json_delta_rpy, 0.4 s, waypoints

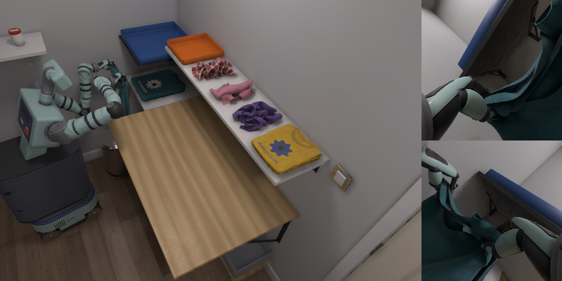R 630 18 176, 54 22 -81, 75 30 58, 0, tips 19 35 103, 17 50 105, 3 46 104. L 657 216 162, 74 5 -67, -67 -5 -74, 1, tips 7 -31 103, 18 -43 106, 5 -47 106. Base. Camera 30 -1557 1330, 46 52 -72, 79 -61 7

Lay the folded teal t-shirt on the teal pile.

{"right": {"position": {"x": -2.8, "y": -0.4, "z": 4.0}, "rotation": {"roll": -0.2, "pitch": -0.5, "yaw": -0.3}, "thumb": {"thumb_x": -2.8, "thumb_y": 24.0, "thumb_z": -13.0}, "index": {"index_x": -0.2, "index_y": -17.6, "index_z": -7.7}, "middle": {"middle_x": 1.0, "middle_y": -7.6, "middle_z": -4.1}}, "left": {"position": {"x": -2.8, "y": -0.4, "z": 4.0}, "rotation": {"roll": 0.0, "pitch": 0.2, "yaw": -0.5}, "grip": 0.00, "thumb": {"thumb_x": 8.9, "thumb_y": -27.1, "thumb_z": -12.7}, "index": {"index_x": -2.8, "index_y": 21.7, "index_z": -11.4}, "middle": {"middle_x": -0.5, "middle_y": 11.3, "middle_z": -6.0}}, "base": {"forward": 32.6, "left": 7.1, "turn_left": -0.1}}
